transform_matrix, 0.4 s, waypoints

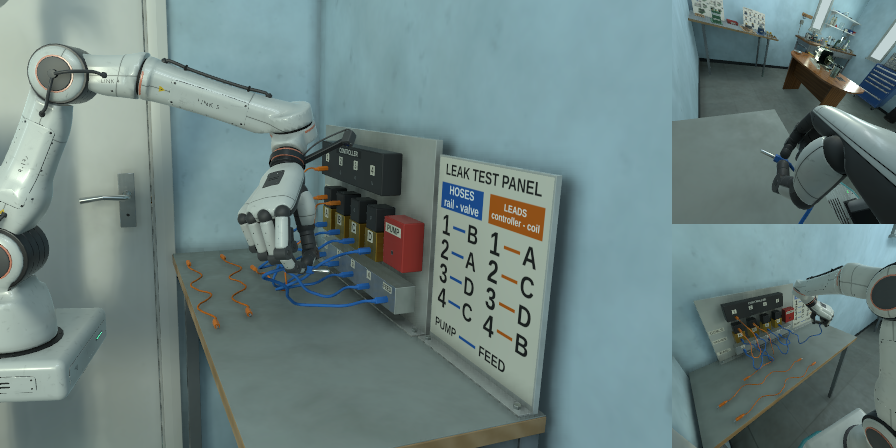R 610 -198 151, 25 -16 -96, -51 -86 1, 0, tips 25 52 155, 27 77 157, 9 62 97, -14 58 86, -30 57 78. Base. Camera 545 -1131 436, 12 97 -21, 99 -12 2
matrix: 0.823 -0.511 0.247 0.610 -0.487 -0.859 -0.156 -0.198 0.292 0.008 -0.956 0.151; gripper: 0.000; thumb: 0.025 0.052 0.155; index: 0.027 0.077 0.157; middle: 0.009 0.062 0.097; ring: -0.014 0.058 0.086; little: -0.030 0.057 0.078
base: 0.000 0.000 0.000

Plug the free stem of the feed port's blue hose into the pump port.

matrix: 0.945 -0.121 0.305 0.636 -0.114 -0.993 -0.041 -0.151 0.308 0.004 -0.951 0.181; thumb: 0.027 0.068 0.147; index: 0.029 0.062 0.148; middle: 0.009 0.062 0.095; ring: -0.014 0.059 0.084; little: -0.030 0.057 0.079
base: 0.000 -0.001 0.000
